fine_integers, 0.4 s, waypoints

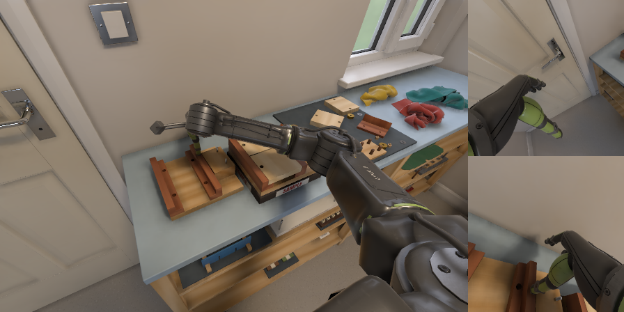R 632 -169 88, 26 -5 -96, 94 -21 26, 96, tips 15 -11 123, 24 101 126, 7 106 125, -10 40 66, -22 39 59. L 477 331 318, 0 -1 -100, -100 0 0, 96, tips 15 12 123, 21 -106 124, 4 -106 125, -13 -107 122, -28 -104 102. Base. Camera 93 -36 513, 65 -33 -68, -45 -89 0
63183,-16851,8752,22830,18344,2543,9600,1455,-1108,12277,2384,10133,12571,654,10593,12501,-968,4027,6625,-2151,3880,5927,47715,33082,31794,22143,-22212,42,9600,1531,1207,12303,2108,-10566,12423,400,-10620,12530,-1252,-10688,12155,-2813,-10438,10221,0,0,0

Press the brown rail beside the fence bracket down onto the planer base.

63250,-17031,9143,22614,18080,2699,9600,1867,-832,12344,2417,10546,12366,652,10611,12499,-973,4027,6638,-2131,3882,5932,48012,33051,31689,22139,-22198,16,9600,1495,1149,12311,2108,-10566,12423,400,-10620,12530,-1252,-10689,12155,-2813,-10439,10221,0,-10,3
